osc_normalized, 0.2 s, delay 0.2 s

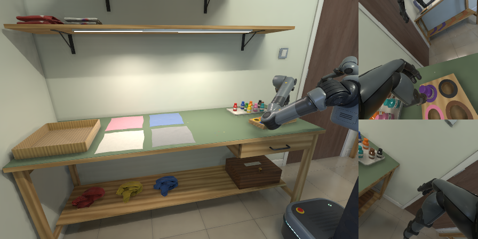R 520 -249 205, 0 0 -100, 100 0 0, 96, tips 17 -13 122, 29 106 123, 6 107 125, -18 107 121. L 512 88 101, 0 0 -100, -50 87 -1, 39, tips 17 -19 124, 26 -75 124, 6 -74 124, -13 -41 66. Base. Camera -601 1061 489, 92 -16 -36, -17 -98 -2

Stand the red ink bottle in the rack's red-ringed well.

[0.000, 0.000, 0.000, 0.000, 0.000, 0.000, -1.00, 0.000, 0.000, 0.000, 0.000, 0.000, 0.000, 0.000, 0.000, 0.000, 0.000, 0.000, 0.000, 0.165, 0.180, 0.029, -0.003, 0.011, 0.058, 0.18, 0.000, 0.000, 0.000, 0.000, 0.000, 0.000, 0.000, 0.000, 0.000, 0.000, 0.000, 0.000, 0.000, 0.000, 0.000]
